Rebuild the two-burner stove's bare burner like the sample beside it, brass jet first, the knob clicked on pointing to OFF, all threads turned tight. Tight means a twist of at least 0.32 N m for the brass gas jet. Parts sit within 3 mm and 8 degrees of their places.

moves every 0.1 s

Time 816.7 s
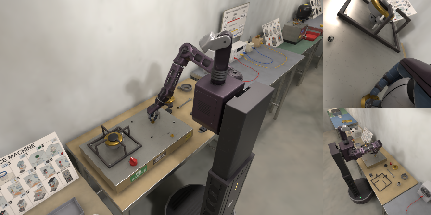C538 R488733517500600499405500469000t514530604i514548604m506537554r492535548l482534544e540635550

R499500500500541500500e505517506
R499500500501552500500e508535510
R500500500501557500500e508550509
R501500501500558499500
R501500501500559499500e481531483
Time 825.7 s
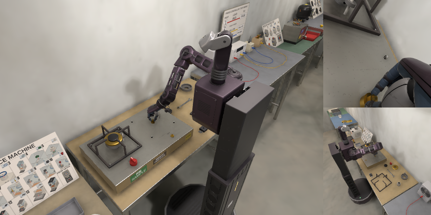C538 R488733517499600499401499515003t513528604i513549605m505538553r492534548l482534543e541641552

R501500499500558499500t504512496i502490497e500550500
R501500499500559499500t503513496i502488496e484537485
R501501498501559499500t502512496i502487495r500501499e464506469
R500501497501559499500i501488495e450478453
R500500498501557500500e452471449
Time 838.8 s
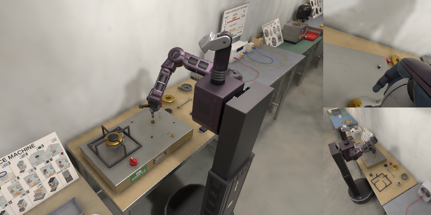C538 R488722517500600500495500600014t513521605i513558606m505537562r492534556l482533550e523634532

hold
hold
hold
Rt500497501i499504501
Rt500488501i499515501
Rt500477500i500524500
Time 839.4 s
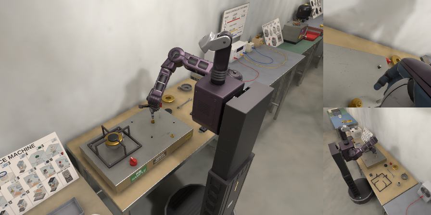C538 R488722517500600500496500600026t513513606i512568607m505537562r492534556l482533550e523635532

Rt500474498i500525497
Rt500480497i501516497
hold
hold
hold
R504499504500499500500t500506501i499495501
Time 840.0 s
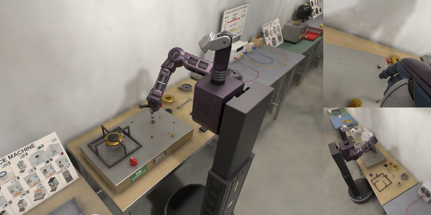C538 R488722517500600500496500600060t512490603i513589604m505537562r492534556l482533550e523635532

R508498510500498500500t500511498i499489496e508499512
R513496520500495500500t500514492i500489494e516498522
R517496528500492500500t500513488i500487487e521492525
R522498538500490500500t501511489i501489490e527487528
R525500544500489500500t501511494i501490494e533487531
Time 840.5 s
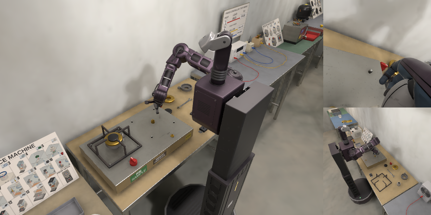C538 R495721529500600500486500599031t513509593i513569593m505537562r492534556l482533550e532631542

R527503547500488500500t501510497i501491498e542496537
R528505548500488500500t500506499i500495500e549504539
R530509546500488500500i501495500e554511538
R533511544500488500500e561518536
R535514541501488500500i500497500e569525533
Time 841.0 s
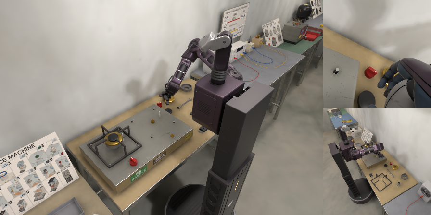C538 R510724552500600499465501594017t514518591i514559592m505537562r492534556l482533550e557634560

R537514539501489500500t500501500e574529526
R538515538501489500500t501502500e577529518
R537516537500488501500t500502499i500497499m500500499r500500499e574528509
R536518537500488501500t500502500i500500499m501500500
R535519538500488500500i500501500m500500501
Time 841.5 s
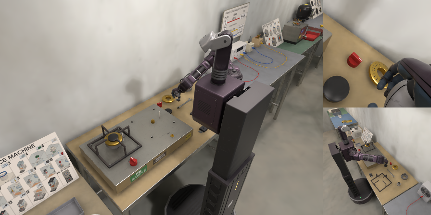C538 R528733572500600499447500585014t514520590i514557591m505537562r492534555l482533550e592647567

R533520539500489500500m500500501e554524491
R531520540501489500500r500500501e549528489
R532520540501490500500e535520490
R528518537501490501500e520511493
R521515529500492501500e510508496
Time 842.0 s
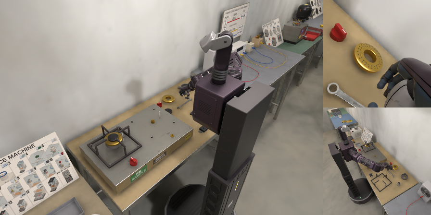C538 R545743592500600500431500573014t514521591i514558592m505537563r492534556l482533550e611656563

R515511521500494500500e502504499
R508507512e499501500
R503503505e499501500
R501501500500500500500
hold
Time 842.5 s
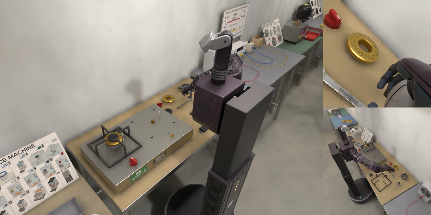C538 R549746598500600500427500569014t514521591i514558592m505537563r492534556l482533550e611657563

hold
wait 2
R500503500
R499508500500499500500
R499515500
R499520500501499501500
